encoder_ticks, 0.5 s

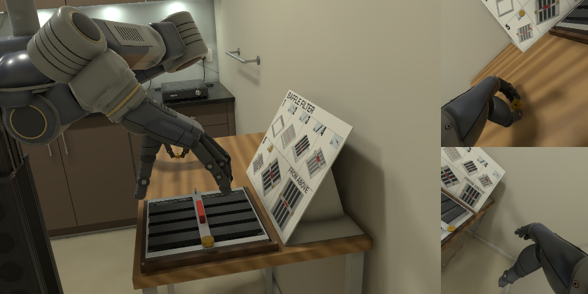R joints 7 113 76 104 -80 -110 -107, 330 -471 1137, 0 0 -100, 100 0 0, 96, tips 15 -12 123, 21 106 124, 4 106 125, -13 107 122, -28 104 102. L joints 98 76 -112 135 39 -56 44, 349 263 916, 0 0 -100, -100 10 0, 20, tips 15 -28 124, 24 -62 126, 6 -63 125, -9 -41 57, -21 -41 51. Torso joints 586. Base. Camera 317 -968 1370, 14 93 -34, 98 -17 -7
2126,3331,2917,3234,1136,793,832,96,15,-12,123,21,106,124,4,106,125,-13,107,122,-28,104,102,3165,2914,771,3585,2497,1413,2546,20,15,-28,124,24,-62,126,6,-63,125,-9,-41,57,-21,-41,51,586,0,0,2048

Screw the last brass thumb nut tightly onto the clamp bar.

2127,3332,2916,3233,1135,792,832,96,15,-12,123,21,106,124,4,106,125,-13,107,122,-28,104,102,2775,2813,896,3624,2397,1030,2877,5,17,-44,119,22,-52,123,6,-55,122,-10,-43,56,-21,-42,50,586,0,0,2048
